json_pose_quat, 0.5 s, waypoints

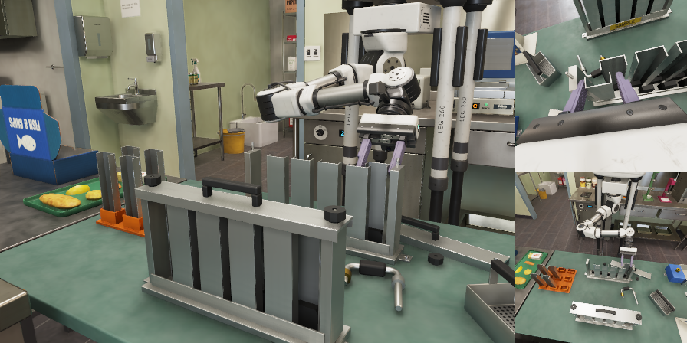R 735 207 168, 76 10 -64, 12 -99 -2, 52. Base. Camera 1484 523 387, -75 -61 -27, -63 78 -3
{"arm": {"position": [0.735, 0.207, 0.168], "rotation": [0.033, -0.903, -0.051, -0.425], "gripper": 0.052}, "base": [0.000, 0.000, 0.000]}

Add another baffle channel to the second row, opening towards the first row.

{"arm": {"position": [0.719, 0.168, 0.228], "rotation": [0.035, -0.903, -0.050, -0.425], "gripper": 0.065}, "base": [0.000, 0.000, 0.001]}
